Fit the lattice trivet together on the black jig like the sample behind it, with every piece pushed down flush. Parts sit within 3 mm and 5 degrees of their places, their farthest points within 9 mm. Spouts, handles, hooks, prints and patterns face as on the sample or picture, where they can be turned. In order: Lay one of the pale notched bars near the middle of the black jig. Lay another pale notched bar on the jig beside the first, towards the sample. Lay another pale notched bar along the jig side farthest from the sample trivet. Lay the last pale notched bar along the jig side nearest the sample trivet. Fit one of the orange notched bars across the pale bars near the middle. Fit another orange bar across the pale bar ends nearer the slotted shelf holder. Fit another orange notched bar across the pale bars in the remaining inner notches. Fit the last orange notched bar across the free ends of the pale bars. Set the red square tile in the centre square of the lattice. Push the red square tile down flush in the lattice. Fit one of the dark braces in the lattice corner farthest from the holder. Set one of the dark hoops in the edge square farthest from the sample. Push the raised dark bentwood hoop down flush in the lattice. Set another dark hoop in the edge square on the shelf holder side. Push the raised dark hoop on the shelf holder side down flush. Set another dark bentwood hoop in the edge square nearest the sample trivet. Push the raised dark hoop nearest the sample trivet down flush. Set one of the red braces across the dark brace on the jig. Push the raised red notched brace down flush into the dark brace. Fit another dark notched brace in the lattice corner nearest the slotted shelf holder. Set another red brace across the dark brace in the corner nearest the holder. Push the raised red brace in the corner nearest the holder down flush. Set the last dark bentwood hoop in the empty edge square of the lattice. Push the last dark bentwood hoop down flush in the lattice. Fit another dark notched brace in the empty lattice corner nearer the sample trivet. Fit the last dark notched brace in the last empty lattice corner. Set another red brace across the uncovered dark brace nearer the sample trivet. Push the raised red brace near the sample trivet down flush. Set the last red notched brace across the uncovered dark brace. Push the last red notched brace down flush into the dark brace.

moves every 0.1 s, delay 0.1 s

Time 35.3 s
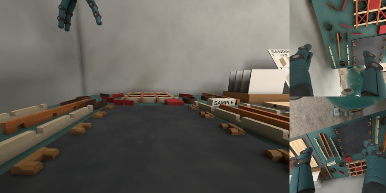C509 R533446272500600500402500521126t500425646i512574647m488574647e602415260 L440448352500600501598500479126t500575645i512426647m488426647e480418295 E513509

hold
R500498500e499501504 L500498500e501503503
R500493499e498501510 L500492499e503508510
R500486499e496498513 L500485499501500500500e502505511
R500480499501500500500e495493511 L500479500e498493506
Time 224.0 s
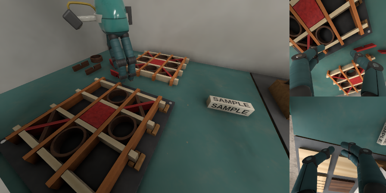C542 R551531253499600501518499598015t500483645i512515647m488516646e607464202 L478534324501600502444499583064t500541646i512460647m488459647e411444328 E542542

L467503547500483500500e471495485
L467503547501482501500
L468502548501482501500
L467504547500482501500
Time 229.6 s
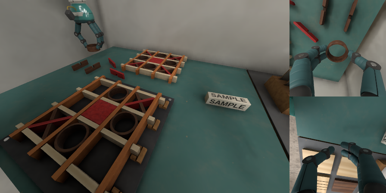C542 R551531253499600500518500598015t500483645i512515647m488516646e607464202 L434536384501600501401501517050t500533645i512466646m488466647e401447323 E542542

B445500461
B442500459
B443500460
B449500464
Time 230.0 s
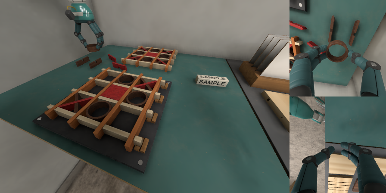C542 R551531253499600501518499598015t500483645i512515647m488516646e607464202 L434536384501600502401501517050t500533645i512466646m488466647e401447324 E542542

B459500470
B471500479
B485500489
hold
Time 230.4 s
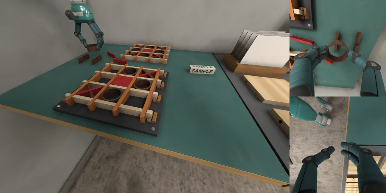C542 R551531253500600501518499598015t500483645i512515647m488516646e608464203 L434535384502600502401501517050t500533645i512466646m488466647e402447324 E542542

hold
hold
hold
hold
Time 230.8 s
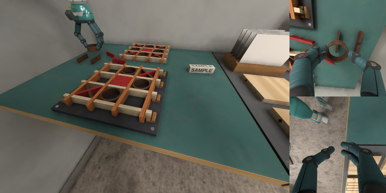C542 R551531253499600501518499598015t500483645i512515647m488516646e607464202 L434536384501600502401501517050t500533645i512466646m488466647e401447324 E542542

hold
hold
L501500499
L505500489
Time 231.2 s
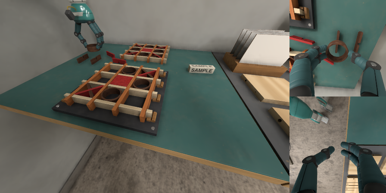C542 R551531253499600501518499598015t500483645i512515647m488516646e607464202 L434536384501600502401501517050t500533645i512466646m488466647e401447323 E542542

L510500478
L517500464
L522500453
L525499448
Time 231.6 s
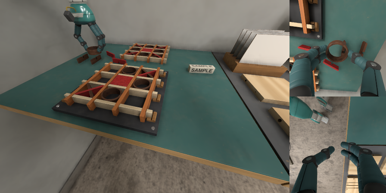C542 R551531253499600501518499598015t500483645i512515647m488516646e607464202 L442536369501600502401501517050t500533645i512466646m488466647e396444319 E542542

L526500446
L526501446
L525501446
L524501447
